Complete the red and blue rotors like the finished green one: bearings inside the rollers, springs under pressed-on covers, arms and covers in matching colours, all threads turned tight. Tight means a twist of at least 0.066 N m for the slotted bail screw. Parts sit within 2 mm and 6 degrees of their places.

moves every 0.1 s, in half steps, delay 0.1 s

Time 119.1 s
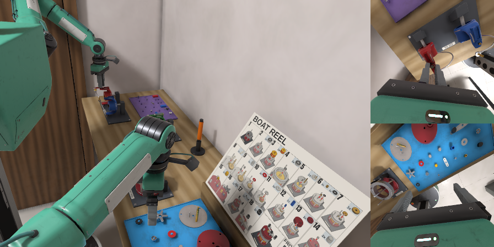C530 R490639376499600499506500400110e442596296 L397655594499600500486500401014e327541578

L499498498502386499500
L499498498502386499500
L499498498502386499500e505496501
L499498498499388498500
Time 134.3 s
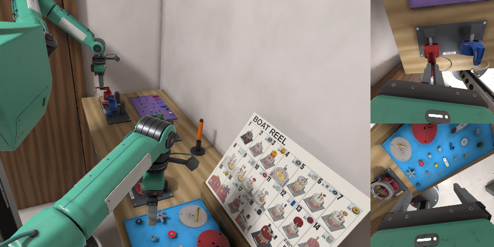C530 R490639376499600499506500400110e442596296 L398655594500600500506500400008e327541578

L496498498500612500500e498506501
L496498498500614500500
L496498500501614502500e497510502
L496498500501614502500
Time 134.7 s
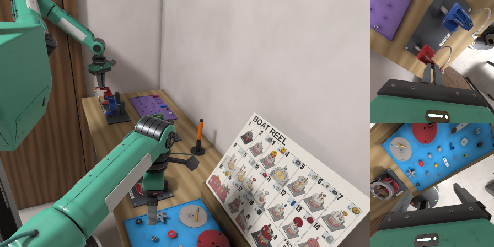C530 R490638376499600500506500400110e442596296 L398655594500600500431500428008e326542578

L497498499501614502500
L497498499500614500500
L497498499500614500500e496508500
L496498498500614500500
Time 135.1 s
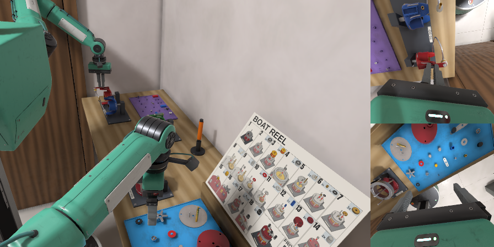C530 R490639376499600500506500400110e442596296 L398655594499600500400499501008e326543578

L496498498500616500500
L496498498500616500500
L497498499500608500500e497508502
L498498501500568500500
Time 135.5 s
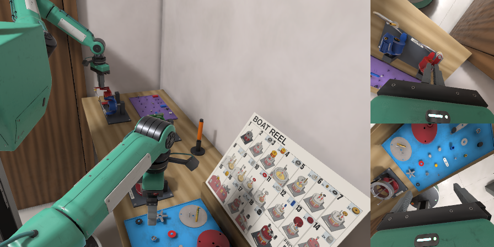C530 R490639376499600500506500400110e442596296 L397655594500600500432500574008e325544578

L497498499500528500500
L497498499
hold
L497498499500492500510
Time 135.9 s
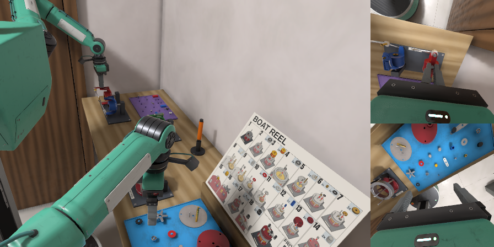C530 R490639376499600500506500400110e442596296 L397655594500600500458500591008e324544578

L497498499500452500508
L499498498500410500500
L499498498500388500500e505498501
L499498498500386500500
